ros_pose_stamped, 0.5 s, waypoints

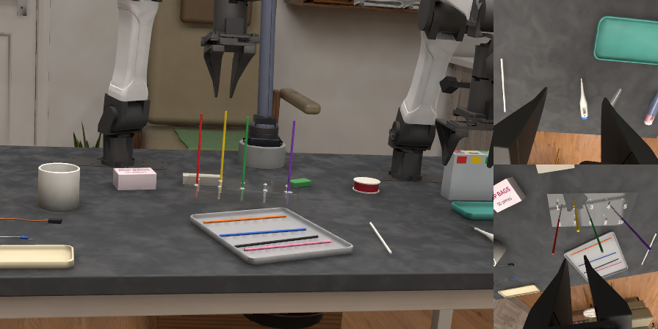R 294 -115 194, 21 2 -98, -7 100 0, 23. L 397 295 118, 0 0 -100, 0 100 0, 75. Camera 1699 -233 399, -97 12 -23, 10 99 7
right_pose: {position: {x: 0.2938, y: -0.1151, z: 0.1942}, orientation: {x: -0.036, y: 0.993, z: 0.004, w: 0.108}}
right_gripper: {position: 0.0228}
left_pose: {position: {x: 0.3965, y: 0.2947, z: 0.1177}, orientation: {x: 0.001, y: -1.000, z: 0.000, w: 0.000}}
left_gripper: {position: 0.0750}

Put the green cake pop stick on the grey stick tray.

right_pose: {position: {x: 0.2665, y: -0.0732, z: 0.1964}, orientation: {x: -0.051, y: 0.989, z: 0.003, w: 0.135}}
